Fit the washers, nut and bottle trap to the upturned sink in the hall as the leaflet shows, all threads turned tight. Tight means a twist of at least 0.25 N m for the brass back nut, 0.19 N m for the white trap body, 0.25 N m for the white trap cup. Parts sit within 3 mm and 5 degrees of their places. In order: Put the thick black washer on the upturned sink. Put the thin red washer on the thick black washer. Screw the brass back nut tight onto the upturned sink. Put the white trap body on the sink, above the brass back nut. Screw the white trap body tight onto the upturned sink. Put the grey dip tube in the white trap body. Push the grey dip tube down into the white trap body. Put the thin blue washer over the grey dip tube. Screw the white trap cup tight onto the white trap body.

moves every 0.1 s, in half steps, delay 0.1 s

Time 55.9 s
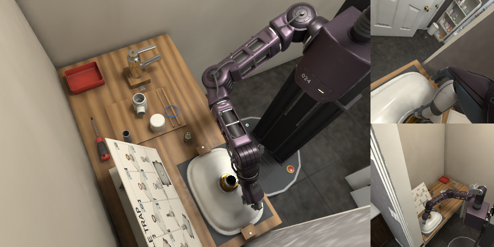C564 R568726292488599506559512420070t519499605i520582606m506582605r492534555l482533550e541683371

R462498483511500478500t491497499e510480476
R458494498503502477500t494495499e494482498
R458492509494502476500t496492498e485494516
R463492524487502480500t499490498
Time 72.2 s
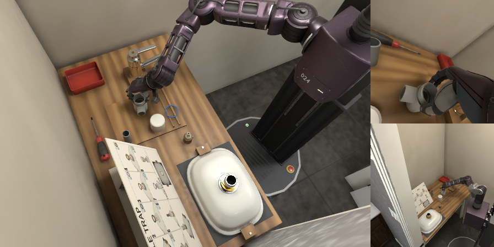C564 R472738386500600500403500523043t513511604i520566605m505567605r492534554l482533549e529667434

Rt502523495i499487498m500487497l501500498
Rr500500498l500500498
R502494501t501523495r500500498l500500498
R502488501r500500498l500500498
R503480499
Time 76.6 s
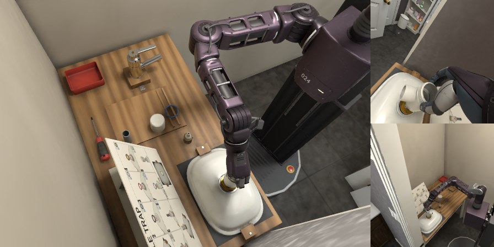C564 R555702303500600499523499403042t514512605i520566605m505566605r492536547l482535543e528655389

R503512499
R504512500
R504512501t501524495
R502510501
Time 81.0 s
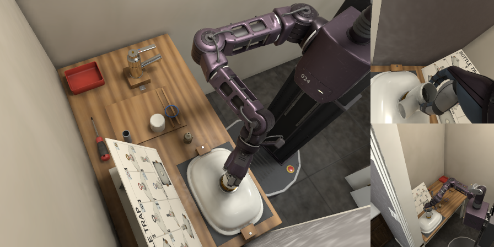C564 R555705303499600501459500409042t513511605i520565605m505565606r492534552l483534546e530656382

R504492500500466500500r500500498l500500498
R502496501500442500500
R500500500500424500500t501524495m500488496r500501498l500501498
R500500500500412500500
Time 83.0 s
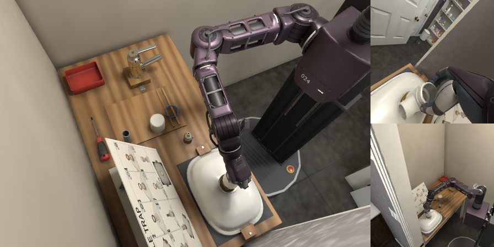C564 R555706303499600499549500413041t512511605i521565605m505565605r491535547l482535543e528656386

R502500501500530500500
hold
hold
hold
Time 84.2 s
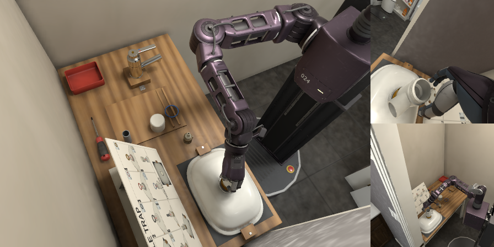C564 R550705301488599500506500400062t512501605i520576606m506575606r491536548l481535544e529651386

R500524515499524502500t500499500
R515520510500522500500r500500503l500500501
R533514504500518500500
R548506498502514501500r500500502l500500501
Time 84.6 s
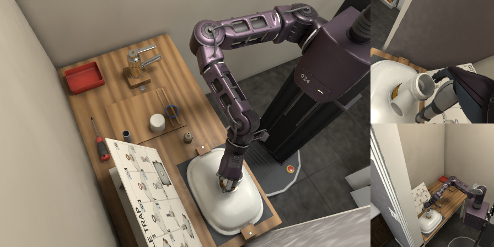C564 R550709303486599501490499401076t512495605i520584606m506583605r492535553l481534547e529653385

R560500483l500500501
R565498468l500500501
R553500448t502501500r500499501
R537500435l501500501
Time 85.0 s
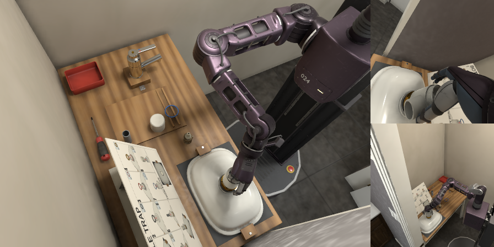C564 R560710300486599502484500401077t511494604i520584606m506583605r492534555l481534548e532654378

R511500429t503502501
R487500430e528502457
R463500442t502503501l500499501e515502474
R445500459t501504501e506502491
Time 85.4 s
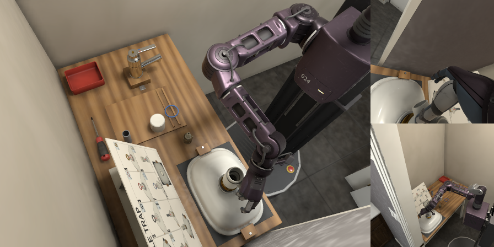C564 R563710287486599503484501401079t513492604i520584606m506583605r492534556l482534549e538655367

R434500482t500504501e492504510
R429500506t499504501e481502527
R435502532t498504500e470500544
R450500551t497502500e466498558
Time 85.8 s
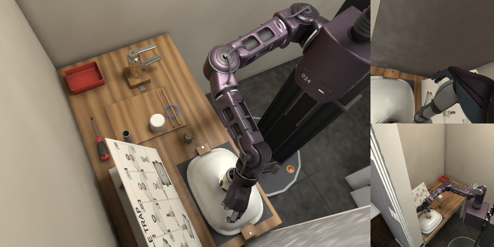C564 R551710282487599503484501401075t516496605i520584606m506583605r492534556l482533550e538655367

R473500567t497500499e464498563
R497500572t497498499e469496563
R525500568t497496499e477492551
R546500557t498495499
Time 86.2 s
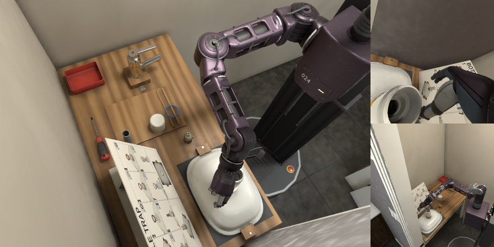C564 R544710294486599502484500401071t513500605i520584606m506583605r492534556l482533550e531655379

R565500537t499495499
R572498514t501495500
R574502486
R568502465t503497500
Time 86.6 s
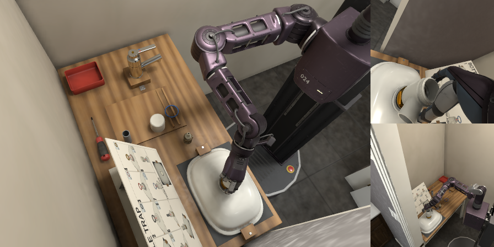C564 R554710302486599502484500401076t509495604i520584606m506583605r492534556l482533550e530654382

R550500445t504499500
R528500434t504501500
R500500429t504502501
R477500433t503503501e524498462
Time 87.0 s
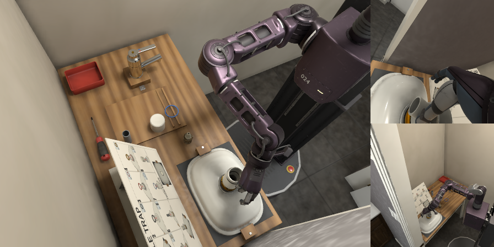C564 R564711293486599503484501401080t511491604i520584606m506583605r492534556l482533550e536656370

R454500447t503504501
R439500465t501505501
R430502492t500505501
R431500516t498505500
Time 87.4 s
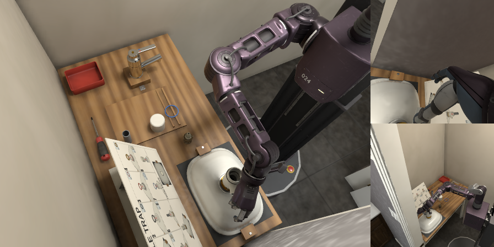C564 R556711282487599503484501401078t516493604i520584606m506583605r492534556l482533550e539656365

R441500541t497504500
R459500559t496502500
R483500571t496499500e465494566
R508500572e472490560
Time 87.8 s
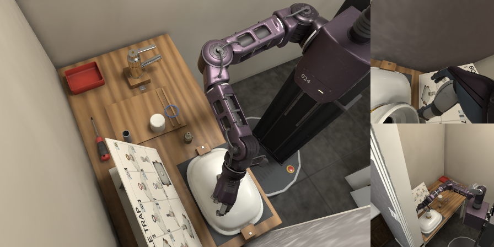C564 R544711288486599502484500401072t515499605i520584606m506583605r492534556l482533550e534657374

R533500563t498496499e481494542
R554500549t499495499e489500523
R569500527t500495499e501500496
R576500504t501495500
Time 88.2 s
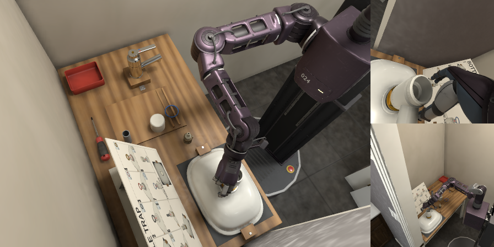C564 R549711301486599502484500401073t511498604i520584606m506583605r492534556l482533550e529656383

R572500477
R561500455t503498500
R540500438t504500500
R518500432t504501500
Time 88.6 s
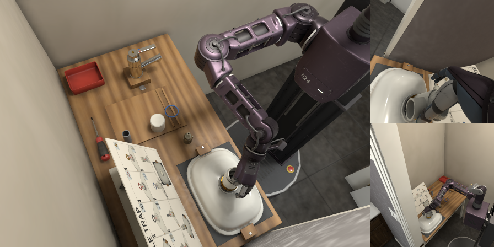C564 R562711298486599502484500401079t510492604i520584606m506583605r492534556l482533550e533656375

R491502432t504502501
R469500438t503503501e521500469
R448500453t502505501e510498485
R435500474t500506501e497496503
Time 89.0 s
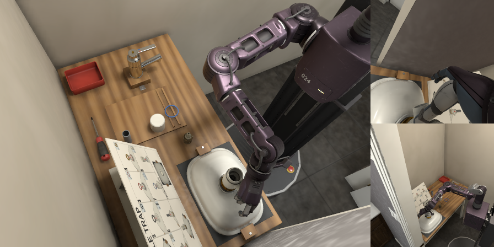C564 R561712285487599503484501401080t514490604i520584606m506583605r492534556l482533550e539657366

R431500501t499505501
R432500525t497504501
R447498548
R464502563t496501500
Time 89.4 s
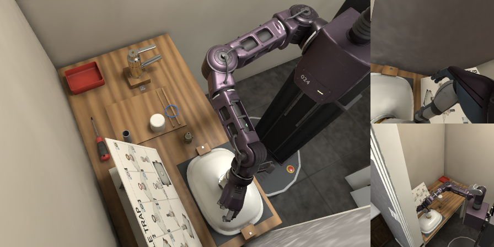C564 R548712284486599503484501401074t516497605i520584606m506583605r492534556l482533550e537657369

R486500557
R498498542t497498499
R504490517t498496499
R504482500
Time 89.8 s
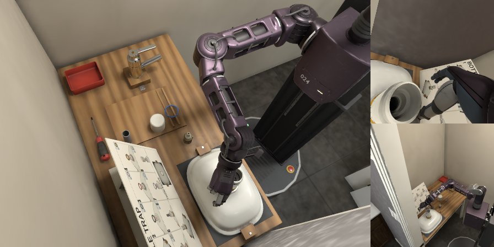C564 R543712294486599502484500401071t512499605i520584606m506583605r492534556l482533550e531657379

R505474498t500496499
R507472505t501498500
R510480513
R517492517t501500500
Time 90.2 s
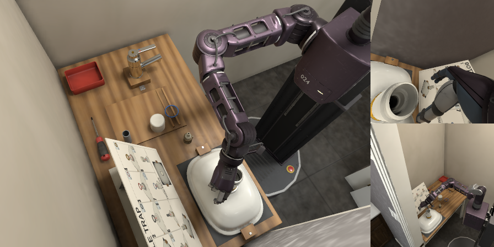C564 R543707295486599502484500401076t511495604i520584606m506583605r492534556l482533550e531654380

R526500527498490493500e490496526
R535502536498478484500
R549504534497470480500
R555504524499470480500
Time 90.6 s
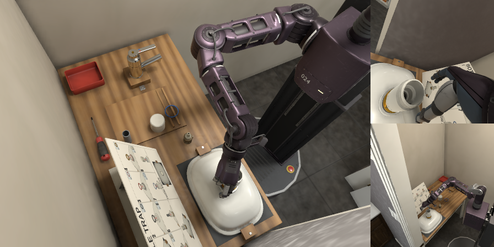C564 R548707300491600501490500400076t512495604i520584606m506583605r492534556l482533550e529654385

R541502510501482487500
hold
hold
R503500499500500500500
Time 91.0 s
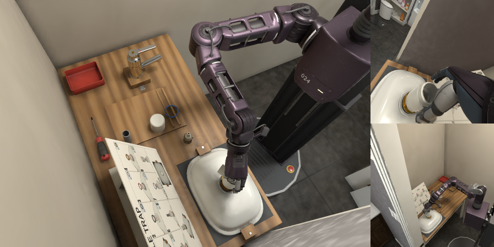C564 R555707303500600500504500400076t512495604i520584606m506583605r492534556l482533550e528655388

hold
Rt500506500i500496500m500495500
hold
Rt500505500i500496500m500495500
Rt500506500i500497500m500495500
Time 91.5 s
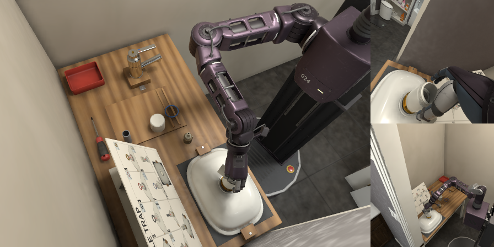C564 R555707303500600500504500400068t512499604i520580606m505580605r492534556l482533550e528656387

R502498501t500506500i500496500m500495500
Rt500506500m500495500
Rt500505500i500497500m500495500
Rt500505500i500497500m500495500
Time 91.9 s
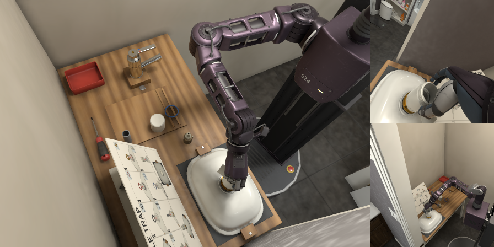C564 R555707303500600500504500400056t512506604i520576606m505574605r492534556l482533550e528655388

Rt500505500i500497500m500495500
Rt500504500i500497500m500495500
Rt500499500i500496500m500495500
Rt500499500m500500499
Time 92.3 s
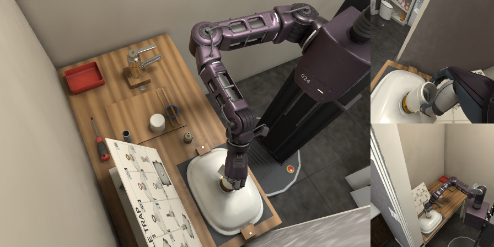C564 R555707303500600500504500400047t512510604i520572606m505568606r492534556l482533550e528655388

Ri500496500
Ri500496500
Ri500496499
Ri500495500m500500501
Rt501511499i500496499m500496500r500500499l501500499
Rt502523496i499490498m500490498r500500497l501500498
Rt502531492i499486497m499486496
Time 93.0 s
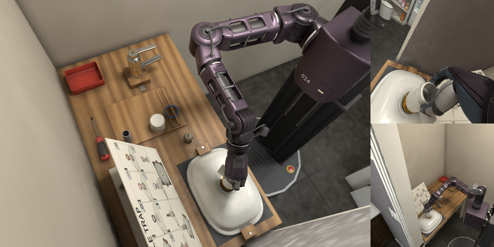C564 R555707303500600500504500400044t513511604i520566605m505567605r492533555l482533550e528655388

Rt502529493i499485498r500500497l501500498
R503500499500512500500t502530492i499484497m500484496l501500498
R503500499500532500500r500500498
R503500499500554500500r500500498l500500498
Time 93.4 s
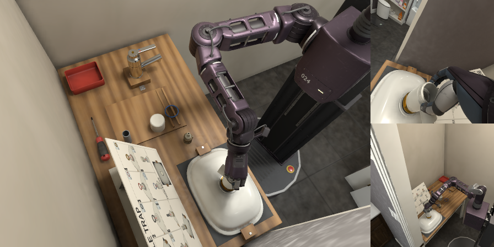C564 R555707303500600500499500400042t512512604i520565605m506567605r492533552l483533547e528656388

R503500499502570501500t502522496i498488498m499487497r500500498l500500498
R503500499500574500500t503523495r500500498e514490460
R503500499500568500500t504526494i498486498m499486496r500501498l500501498e520468456
R500500500500550500500t505523495i498488498m499487497e516462465
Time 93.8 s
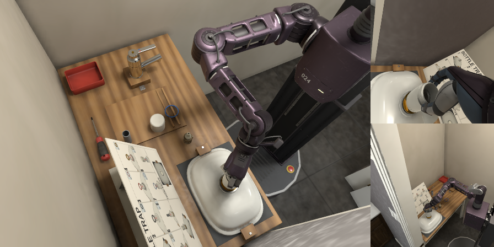C564 R556707303500600500455500411042t510512604i520565605m506567605r492533550l482533545e530656382

Rt507526494i498487498m499486496
R500500500500510500500t509529493i498485497m498484496r500501499l500501499
Rt510531492m498483495
hold
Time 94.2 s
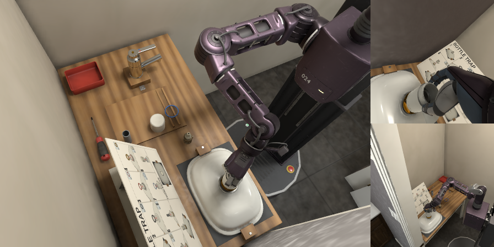C564 R556707303500600499441499419041t509512604i521565605m506567605r492535548l482534543e532651378

Rt508524495i498489498m499487497
R500498500t502508499i499496499m500496499
Rt499499500i500501500m500501500e504482495
R502496501t499497500i500503500m500504500
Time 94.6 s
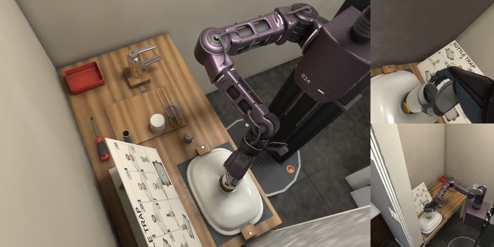C564 R555707303500600499441499419043t509511604i521565605m506567605r492535548l482535543e532651378

R502492501t500496500i500505500m500506500e503476499
R494478504t502489500i499512500m500510500r500499504l500499503e502464505
R480466512502504501500t503492500i499510500m500506500r500499503e500448517
R448464527502508501500t503496500i499505500r499501504l500499505e490458541
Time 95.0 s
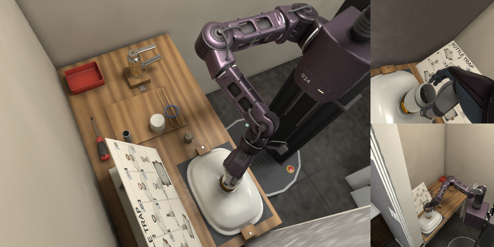C564 R554705303500600499441499420060t510503604i521575606m506576605r492534550l482534545e532646378

R419470541500512500500r500500504e477478568
R391484553500516500500e473492584
R376496563500520500500r500499502l500500501e475502591
R371508565500520500500r500500502l500500501e477520590
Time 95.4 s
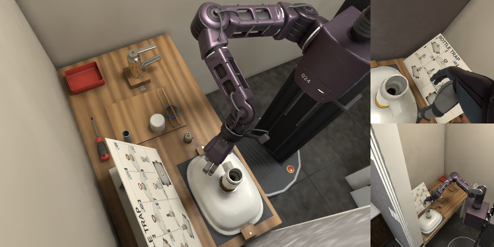C564 R537700312500600500433500425063t512501604i520577605m506577605r492534554l482533548e529640389

R374514564500520500500
R372524563502520501500
R374530562502518501500l501500501
R375540560499518502500
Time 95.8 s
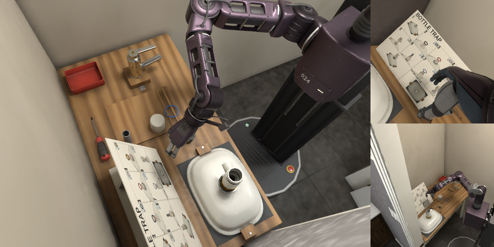C564 R511704325501600500424501435063t512501604i520577605m506577605r492534556l482533549e525645405

R379546560499518502500e497530535
R382556559499518502500e498528521
R385560557499518502500
R391564553499518502500
